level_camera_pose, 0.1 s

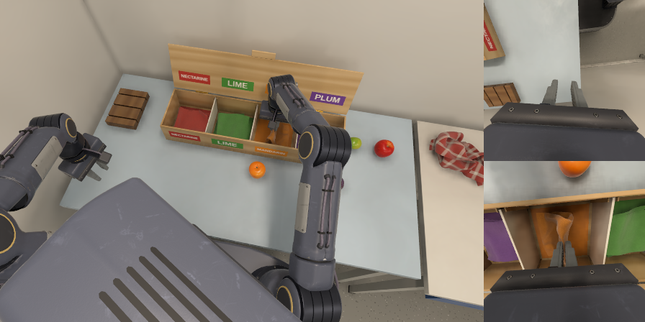R 118 916 576, 0 100 0, -98 -1 19, 4. L -404 761 329, 1 100 0, -39 0 -92, 26. Base. Camera 1003, 0 90 43, 100 0 0
R529729394500600500402499519004 L399690332501600500461500408026 B500500500

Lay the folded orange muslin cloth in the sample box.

R527731394500600500402500520000
